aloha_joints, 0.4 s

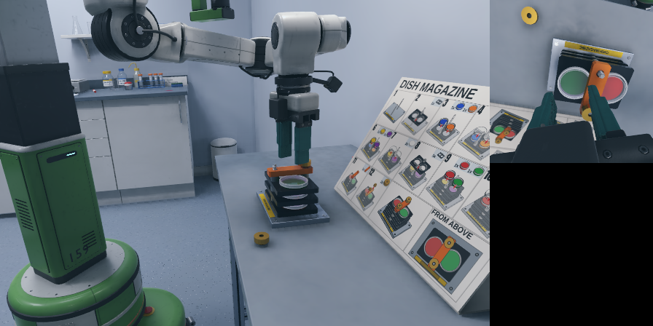R joints -72 80 87 121 -83 -98 71, 677 72 136, 0 0 -100, -87 50 0, 44. Torso joints 403. Base. Camera 922 -524 333, -49 81 -31, 86 50 -4
[-1.251, 1.395, 1.518, 2.111, -1.445, -1.705, 1.247, 0.47, 0.403, 0.000, 0.000, 0.000]

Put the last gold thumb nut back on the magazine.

[-1.100, 1.281, 1.543, 2.141, -1.338, -1.751, 0.267, 0.47, 0.403, 0.000, 0.000, 0.000]
